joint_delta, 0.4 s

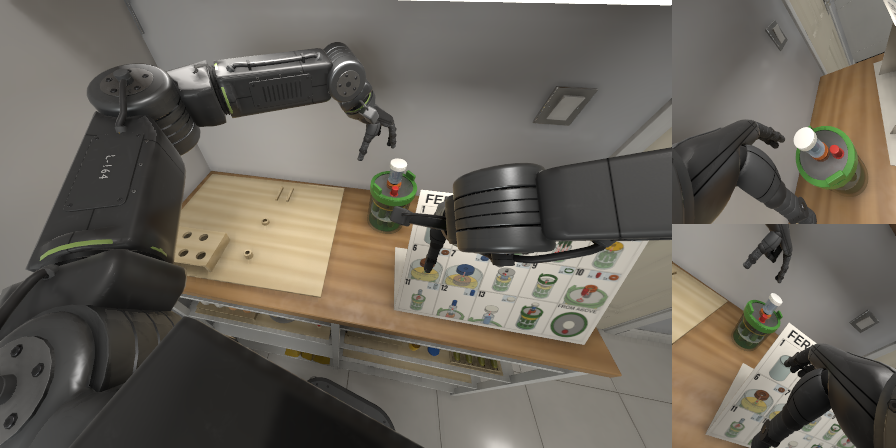R joints 135 22 -117 133 -101 68 -69, 401 -29 1106, 0 0 -100, 100 0 0, 81, tips 13 -10 103, 18 89 104, 3 90 105, -11 90 102, -24 88 86. L joints 108 42 -101 89 92 -54 19, 614 142 1127, 2 -1 -100, -86 51 -2, 81, tips 13 10 103, 20 -89 104, 5 -89 106, -8 -34 55, -18 -33 49. Torso joints 757. Base. Head 24 49. Camera 125 32 1423, 59 27 -76, 41 -91 0

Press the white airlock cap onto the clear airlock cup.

R499500499499499500499500 L522619498589517481461500t500500500i500499500m500500500r500500500l500500501 B500500500
